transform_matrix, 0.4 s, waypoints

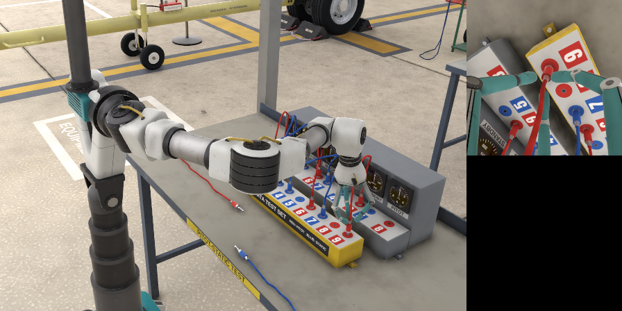R 556 -503 134, 17 0 -99, -48 87 -9, 23, tips 0 -18 199, 15 9 199, -16 9 199. Base. Camera -408 -1311 1020, 49 72 -49, 83 -56 1
matrix: -0.861 -0.479 0.172 0.556 -0.486 0.874 -0.002 -0.503 -0.149 -0.086 -0.985 0.134; gripper: 0.023; thumb: 0.000 -0.018 0.199; index: 0.015 0.009 0.199; middle: -0.016 0.009 0.199
base: 0.000 0.000 0.000

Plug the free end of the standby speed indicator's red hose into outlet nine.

matrix: -0.861 -0.479 0.172 0.555 -0.486 0.874 -0.003 -0.503 -0.149 -0.086 -0.985 0.127; index: 0.015 0.009 0.200
